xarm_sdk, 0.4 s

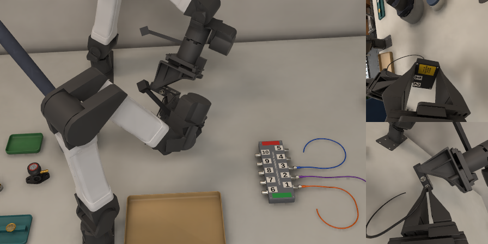R 250 15 113, 6 92 -38, 70 24 68, 7. L 229 87 102, -47 -41 -78, 32 74 -59, 49. Camera 226 -893 931, 4 71 -71, 99 -11 -4
right.set_servo_cartesian([249.9, 15.4, 113.1, 119.5, -38.9, 156.8])
right.set_gripper_position(79)
left.set_servo_cartesian([229.0, 86.9, 101.7, -142.9, -12.6, 147.1])
left.set_gripper_position(558)

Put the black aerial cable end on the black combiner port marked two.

right.set_servo_cartesian([250.1, 15.1, 114.1, 119.4, -39.0, 156.7])
right.set_gripper_position(275)
left.set_servo_cartesian([228.9, 86.6, 101.9, -142.8, -12.6, 147.2])
left.set_gripper_position(445)
